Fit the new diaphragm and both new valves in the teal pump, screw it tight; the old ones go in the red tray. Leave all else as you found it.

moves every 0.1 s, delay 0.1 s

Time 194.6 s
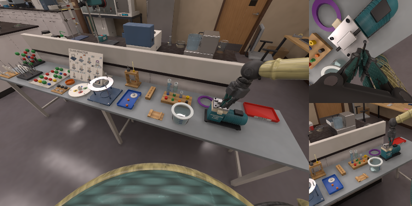C545 R611621362492600500534503406004e669512268 E500546

R511501487499448500500e515525490
R513501490499449500500e513522491
R511501494499460500500e508516495
R507501497499475499500e504509499
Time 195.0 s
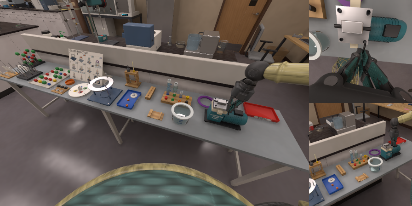C545 R616621357494600494589503455004e676524262 E500546

R503502499500488499500e501503500
R501502500500496500500
hold
hold
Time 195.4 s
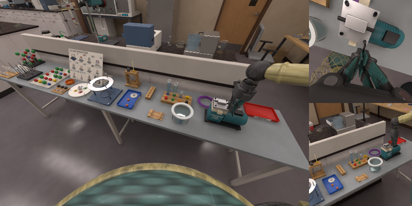C545 R618621356495600493596502470004e677526261 E500546

R500500500500500500500
hold
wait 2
R499500500500500500500
hold
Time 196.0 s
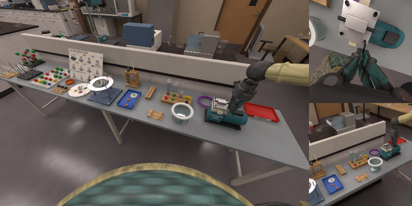C545 R618621356495600493596503471004e677526261 E500546

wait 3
R499500500500500500518
hold
R499501500499501500500
hold
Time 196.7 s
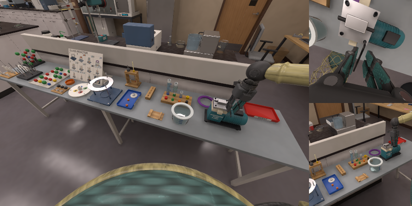C545 R617621356495600493596503471024e677526261 E500546

R499498500
R500492500
R500490499502505498500
R498491498505517495500
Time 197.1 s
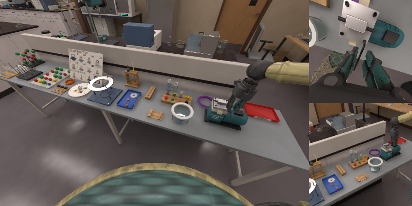C545 R618619356495600493595502469024e677525261 E500546

R498494497506530495500e496488491
R498497498503542497500e495486495
R499500499501550499500e491482501
R500500500500553499500e489478503
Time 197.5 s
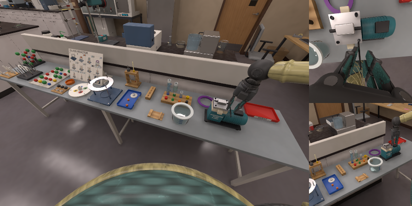C545 R617617356500600500568500427024e676520258 E500546

R499499500500553500500
R499499500500553500500e486476504
R499499500500553500500
R500500500500554500500e482474505
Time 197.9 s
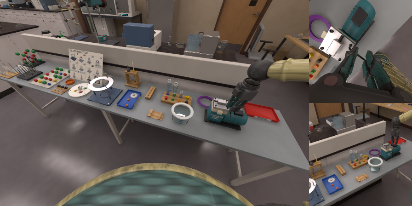C545 R617618355500600500495500400024e670510260 E500546

R499499500500556500500e480473506
R499499499500556500500e477472507
R499499499500555499500e474470508
R499500500500556499500
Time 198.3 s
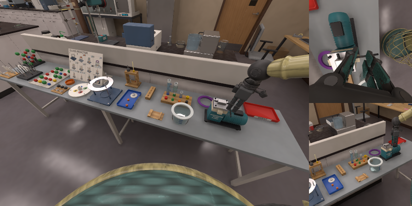C545 R617618355500600500423500436024e661498262 E500546

R499500500500558500500e467467512
R500499500500558500500
R500499500500558500500e462469514
R499499500500558500500
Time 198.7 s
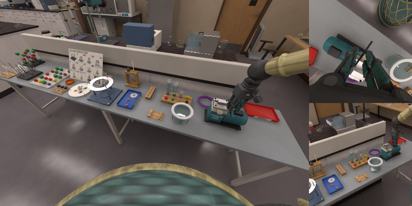C545 R617618355500600500404500528024e642481269 E500546

R499499500500558500500e456472517
R499499500500558500500e455475518
R500499500500559500500e453477519
R500500500500559499500e453480519
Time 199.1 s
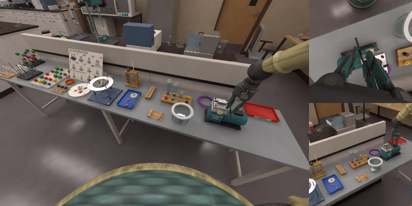C545 R617618355499600500461500592024e623469277 E500546

R500500500500558499500
R499499500500558500500
R499499500500558500500e454489520
R500500499500558500500
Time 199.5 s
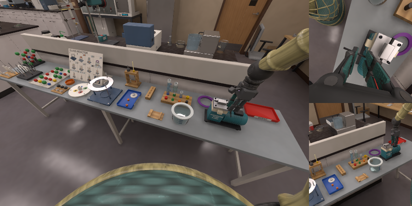C545 R617618356500600500536500593024e607464283 E500546

R500500499500558500500e456495520
R499500500500558499500e456498519
R499499500500557499500
R500499500500552500500
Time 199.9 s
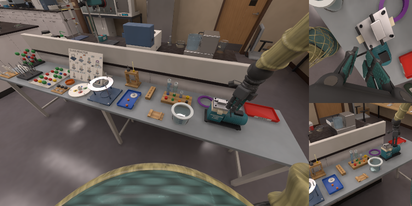C545 R617618355500600500595500532024e588462292 E500546

R500500500500543500500e460504520
R500501500500530500500e460506520
R499500500500519500500e465507517
R499499500500510500500
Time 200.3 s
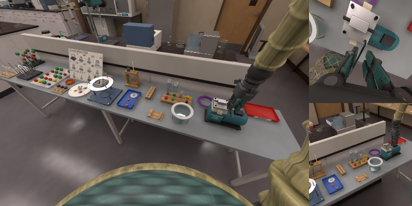C545 R617618355500600500596500473024e567465302 E500546

hold
hold
hold
hold
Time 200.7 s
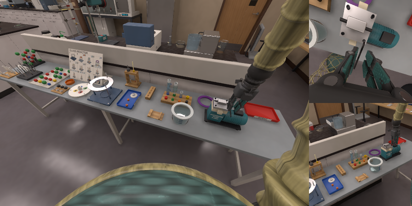C545 R617618355500600500595500470024e565465303 E500546

hold
hold
R498503500500503499500e490503506
R496507501501506499500e485506511
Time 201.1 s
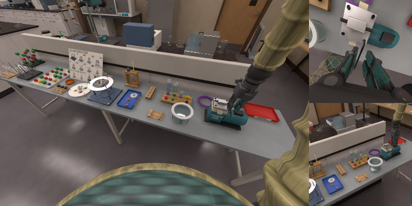C545 R617618356500600500595500469024e564466304 E500546

R497508501e489507511
R500507499500502500500e495506509
R502505499e499504506
R500503500500500500476
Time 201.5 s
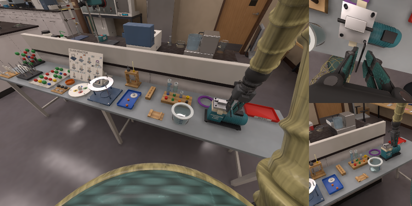C545 R617621355500600500593500464024e561468307 E500546

R499501500
hold
hold
R501499500499496500500
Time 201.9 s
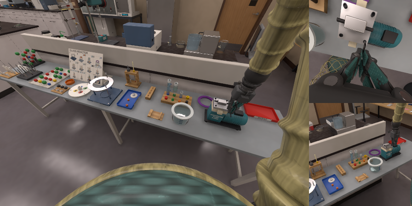C545 R616622356500600500594500465004e561468308 E500546

R508499500496477501500
R515498500493457501500
R519499502495447500500
R518500505499445499500e542495486
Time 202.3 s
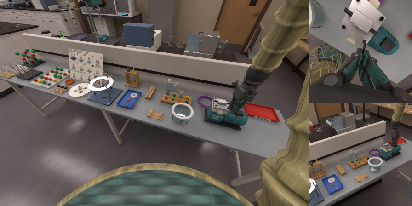C545 R621621356500600493600500508004e567468308 E500546

R516501508500445499500e545496483
R515501511500445500500e544498483
R512501513501445500500e543500483
R509501516501445500500e542502484
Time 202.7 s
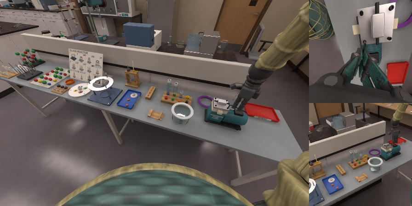C545 R628621359506600495562501579004e585467302 E500546

R505501517501445500500e542505485
R501501518501445500500e544507484
R497501518501445500500e545509483
R494501517500445501500e547512483
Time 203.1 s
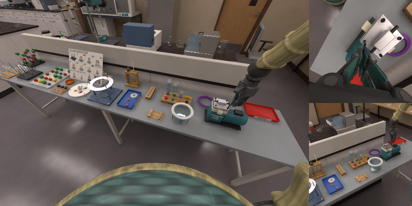C545 R630621367508600501483501599004e603469295 E500546

R490501515500445501500e548515483
R487501513501445501500e548517483
R485501510501445501500e548520483
R483501507500445501500e548524483
